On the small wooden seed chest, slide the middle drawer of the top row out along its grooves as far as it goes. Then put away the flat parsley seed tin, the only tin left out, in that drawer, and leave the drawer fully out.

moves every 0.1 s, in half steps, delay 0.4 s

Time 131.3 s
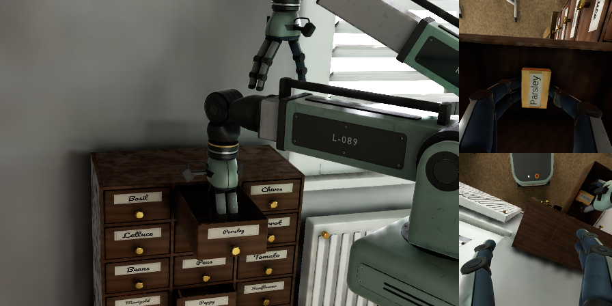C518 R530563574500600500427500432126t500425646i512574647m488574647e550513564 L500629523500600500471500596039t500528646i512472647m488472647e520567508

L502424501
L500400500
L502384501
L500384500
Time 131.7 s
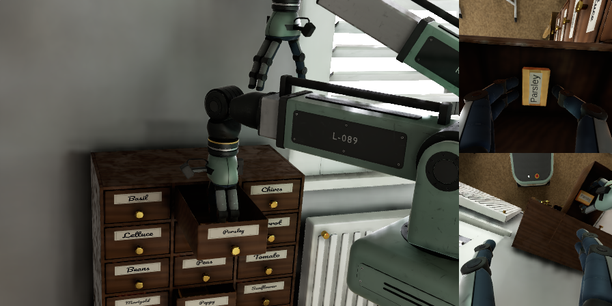C518 R530563574500600500427500432126t500425646i512574647m488574647e550512564 L500627523500600500471500596053t500535646i512465647m488465647e520565507

L500396500
L500424500
L500448500
hold
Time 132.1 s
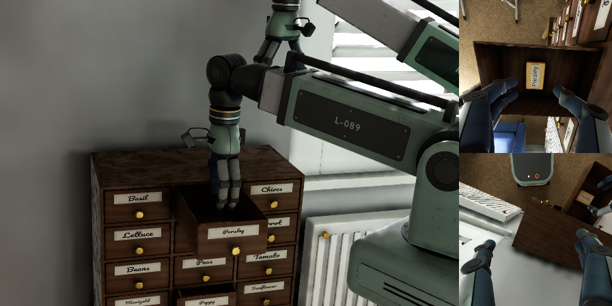C518 R530563574500600500427500432126t500425646i512574647m488574647e550512564 L500609523500600500471499596057t500538646i512464647m488464647e520554508

L501488502
hold
hold
L500498500
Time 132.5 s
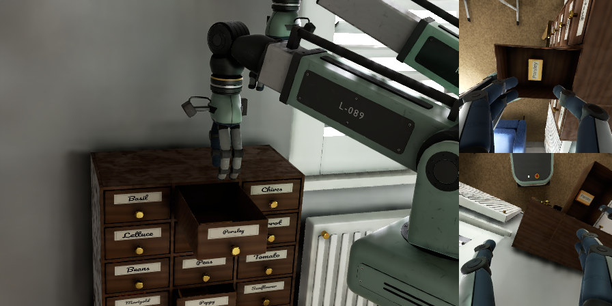C518 R530563574500600500427500432126t500425646i512574647m488574647e550512564 L500597523500600500471499596057t500538646i512464647m488464647e519542508

hold
hold
hold
hold
